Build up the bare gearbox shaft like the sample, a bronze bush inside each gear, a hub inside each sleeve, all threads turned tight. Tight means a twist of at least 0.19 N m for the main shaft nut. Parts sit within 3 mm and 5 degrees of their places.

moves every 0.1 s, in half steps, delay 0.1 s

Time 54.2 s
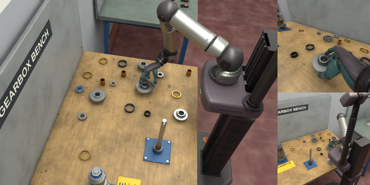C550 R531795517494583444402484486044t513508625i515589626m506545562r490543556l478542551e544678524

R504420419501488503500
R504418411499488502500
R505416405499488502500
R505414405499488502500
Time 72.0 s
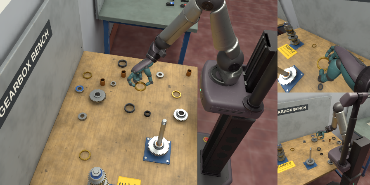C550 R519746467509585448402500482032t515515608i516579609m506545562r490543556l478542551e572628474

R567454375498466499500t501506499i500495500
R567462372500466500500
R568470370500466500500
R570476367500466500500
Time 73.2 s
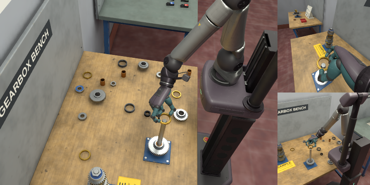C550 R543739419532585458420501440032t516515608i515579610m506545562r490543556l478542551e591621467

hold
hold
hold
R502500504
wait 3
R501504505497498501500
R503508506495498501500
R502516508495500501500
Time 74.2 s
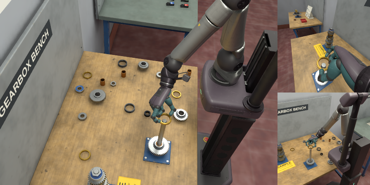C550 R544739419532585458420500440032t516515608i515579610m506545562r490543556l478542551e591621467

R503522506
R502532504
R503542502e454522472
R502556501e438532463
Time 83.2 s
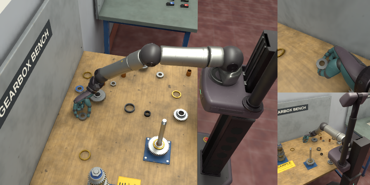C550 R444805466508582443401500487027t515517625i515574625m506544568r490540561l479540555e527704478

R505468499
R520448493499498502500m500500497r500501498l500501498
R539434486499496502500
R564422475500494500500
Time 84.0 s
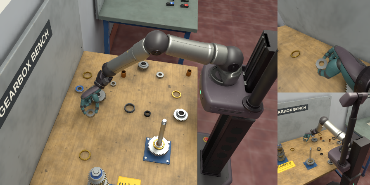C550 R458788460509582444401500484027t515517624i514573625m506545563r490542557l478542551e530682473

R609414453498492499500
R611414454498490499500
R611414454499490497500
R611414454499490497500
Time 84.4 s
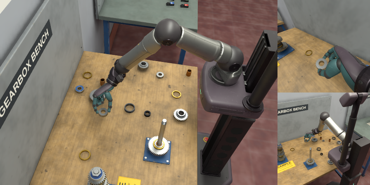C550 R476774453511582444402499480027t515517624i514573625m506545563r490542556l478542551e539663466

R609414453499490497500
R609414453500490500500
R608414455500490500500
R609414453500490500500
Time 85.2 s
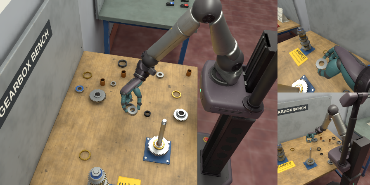C550 R510747437517582446405500469027t515517624i514573625m506545563r490542556l478542551e568633462

R602412446500478500500
R604424443501470498500
R607444440499464497500
R606478447499462497500
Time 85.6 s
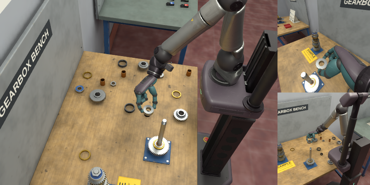C550 R527733427524582448409500458027t515517624i514573625m506545563r490542556l478542551e588622466

R594508458498464499500
R569526474500472500500
R541532485500482500500
R519524495
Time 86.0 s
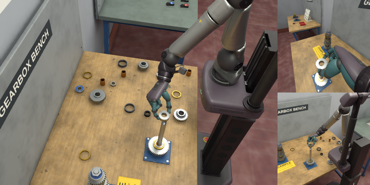C550 R541734421534582454419500442027t515517624i514573625m506545563r490542556l478542551e594621468

hold
hold
hold
hold
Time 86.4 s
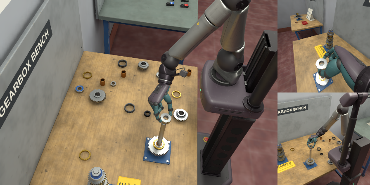C550 R542737420535582455420500439027t515517624i514573625m506545563r490542556l478542551e591621466

R501500503497500498500
R499500502495500497500
R498504503491500495500
R496506502491500495500t500515498r500501499
R498514503
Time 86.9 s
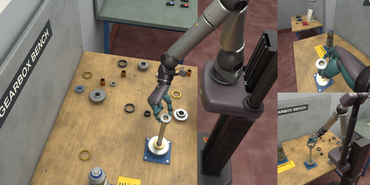C550 R542737420536581453420500439027t515517624i514573625m506545563r490542556l478542551e589622465

R501522503
R502534504
R502546504
R502564504e433540465
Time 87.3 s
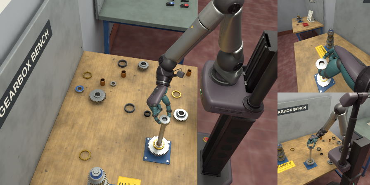C550 R542740420537579451420500439027t513517624i514573625m506545563r490543556l478542551e584624464

R502582501
R502604501
R502622501
R502632504
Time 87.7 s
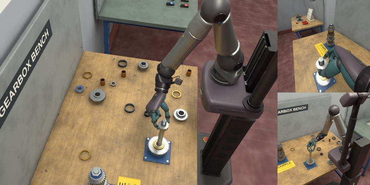C550 R542752420538579451421500439027t513517625i514573625m506545563r490543556l478542551e572632458

R502634504e386620458
R502626504e401622462
R503612502e421614469
R503588502e442590480
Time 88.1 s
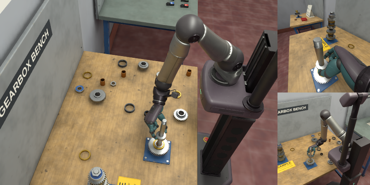C550 R542774420538578451421500439027t513517625i514573625m506545563r490543556l478542551e553650451

R502562501e460566488
R502534504e479538497
Rt502516497e490518497
hold
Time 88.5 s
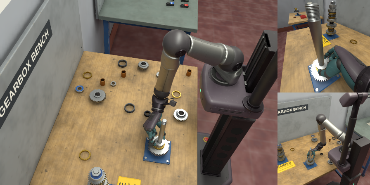C550 R542786420538579451421500439027t513517625i514573625m506545563r490543556l478542551e544662448

R502500501
hold
hold
R502502501t501508499i501493499
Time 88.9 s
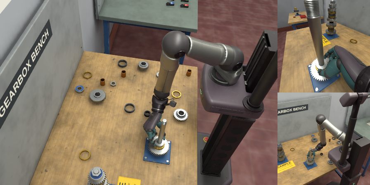C550 R542787420537579451420500439027t514517624i515573625m506545563r490543556l478542551e544663448

R501500503t499500500i499500500
R496484511t500498500i500502500
R487464522t499496500i500504500
R477446535t500491500i501511500m500499503r500499502l500499501
R472438546500502500500t500480500i500522500m500499507r500497503l500500503
R470448562500508500500t501484500i500518500m500498507r500498506l500499503
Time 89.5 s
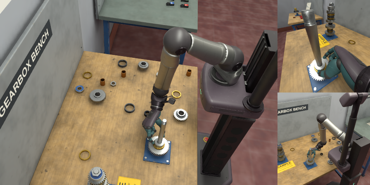C550 R540783423537579451420500440034t514512625i515578626m506545563r490543556l478542551e546659450

R469462579500514500500t501491499m500499507r500499504l501497504
R468480602500518500500m500500505l501498505e488494551
R465494621500520500500r500500502e477510558
R464504635500522500500m500501502r500500502e469520563
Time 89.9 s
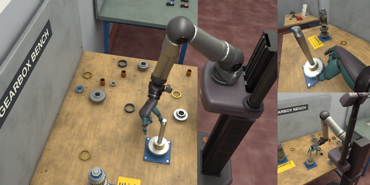C550 R534776434534579449417500444057t515497624i514596626m506543572r490541561l479539556e547653458

R464508639500524500500r500500502l500500502
R466512640502524501500r500500502
R466514640502526501500r500500502
R466516640502528501500r500500502
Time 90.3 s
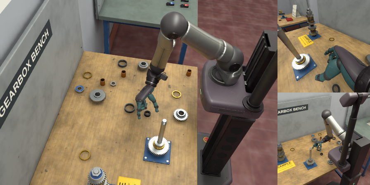C550 R528777456527579445410500456058t515497624i514596626m506544574r490541564l478539559e542656469

R464518639502530501500e474538575
R462520638502534501500
R461520637502538501500
R462520635502542501500
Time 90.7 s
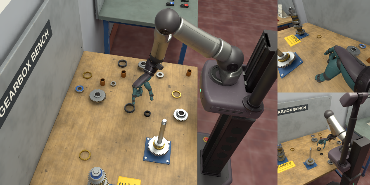C550 R522780478518580442404500471058t515497624i514596626m506544574r490540566l478539560e538662481

R462518635503544499500
R465516637504542500500
R467514638504538500500e497532563
R469512639503532502500e499536564
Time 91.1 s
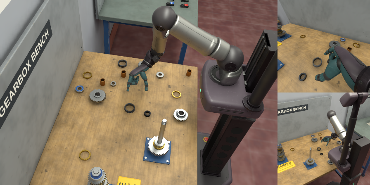C550 R515783500504580440400500494058t515497624i514596626m506544574r490540566l478539560e537667494

R471512639502528501500
R472512637502524501500
R476512639502522501500
R475512641502520501500
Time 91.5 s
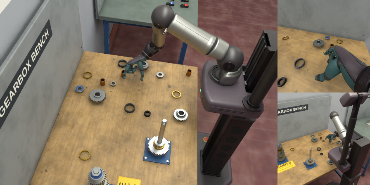C550 R509785522494581441401500510058t515497624i514596626m506544574r490540566l478539560e537673504

R476512639503520499500
R473514640503518499500
R474514638503520499500
R474518638502520501500
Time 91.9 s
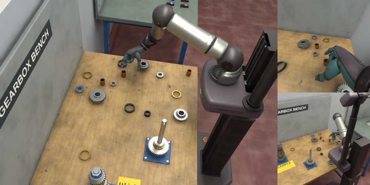C550 R504788545488581443402500521058t515497624i514596626m506544574r490540566l478539560e539680516

R473518635502520501500
R473522624502518501500
R476524607502518501500
R480526577502516501500
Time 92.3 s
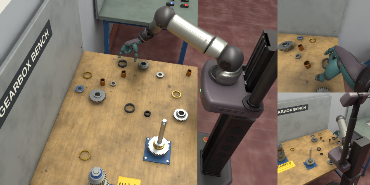C550 R500791567482582445405500531058t515497624i514596626m506544574r490540566l478539560e543689527

R484524546502514501500
R491516520
hold
hold
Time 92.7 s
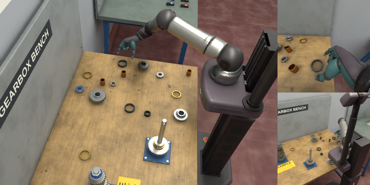C550 R497795578478582447408500538058t515497624i514596626m506544574r490540566l478539560e545696533

hold
hold
R501498498
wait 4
R502498497
hold
hold
hold
R498512487t500507501i500496500
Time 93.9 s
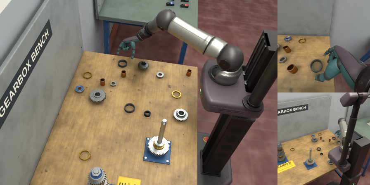C550 R497795578478582447408500539058t515497624i514596626m506544574r490540566l478539560e545696533

R493526477
R490542466t500506500e486528485
R487548462t500504500i500497500
R490546466t500503500i501497500
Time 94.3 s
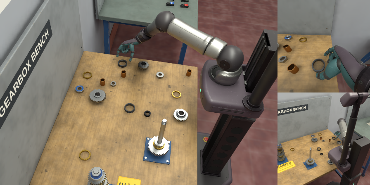C550 R495800575478582447408500539049t515504625i515592626m506544574r490540566l478539560e545698532

R492534474t500504500i500497500
R496520486t500504500i500496500
Ri500496500
Rt500504500i500496500
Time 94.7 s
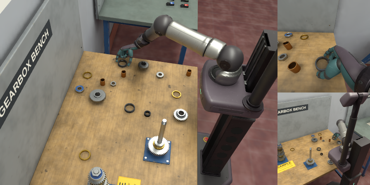C550 R494805571478582447408500539042t515508625i515588626m506544574r490540566l478539560e543702530

Ri500496500
Rt500503500i500496500
Rt500503500i500496500
Rt500503500i500501500
Rt500502500i500497500
Rt501507499i501491499m500500498r500500498l501501498
R501498498t501512499i501485499m500500497r500500497
Rt501513499m500500497l501500497
Rt501516498i501485498m500500497r500500497l500500497
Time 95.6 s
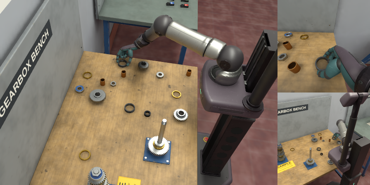C550 R494806571478582447408500539035t515512624i515582625m506544572r490541564l479540558e543702530

R502490497m500500497r500500497
R502474497m500500497r500500497l500500498
R505456487500496500500m500500497r500500497l501501498
R510440467500490500500
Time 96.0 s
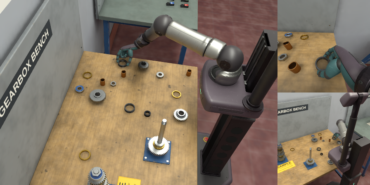C550 R494805571478582447408500539035t515513624i515581625m506544569r490540561l479540555e543701529

R521432438500486500500m500500497r500501497l500501498
R529424412500482500500
R536424391500480500500m500500497l500500498
R540424382500480500500
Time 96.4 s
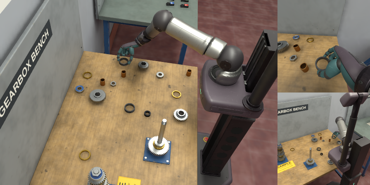C550 R496795563481582446406500533035t515513624i515581625m506544565r490541557l479541553e541691524

R541426376498480499500m500501498r499501499l500501499
R539428375498480499500
R540430373498478499500
R540430373498478499500e507418418
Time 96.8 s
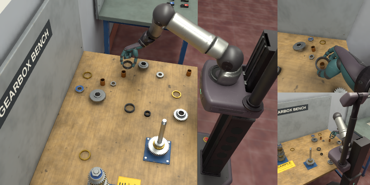C550 R502783544487582445403500523035t515513624i515581625m506545563r490542556l478542551e539675513

R542430374498478499500
R541430376500478500500
R541428376500478500500
R539428375498476499500
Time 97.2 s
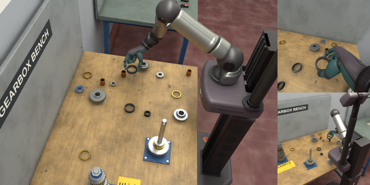C550 R509772524493582443401500512035t515513624i515581625m506545563r490542556l478542551e541662500

R539428375498476499500
R538428376498474499500
R540428377500474500500e561424420
R538430376500472500500e571426423
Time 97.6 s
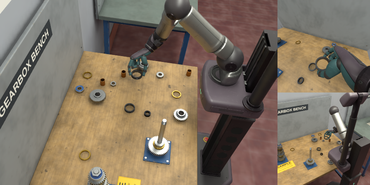C550 R515761503501582443400500499035t515513624i515581625m506545563r490542556l478542551e548648487

R539432375498472499500e578430428
R540436373498472499500
R543438372498472499500
R544444370500472500500
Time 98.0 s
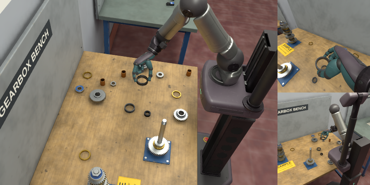C550 R521750483510582444401500484035t515513624i515581625m506545563r490542556l478542551e560636475

R545448369499470502500
R545454369499470502500
R546458367498472499500
R547464365498472499500
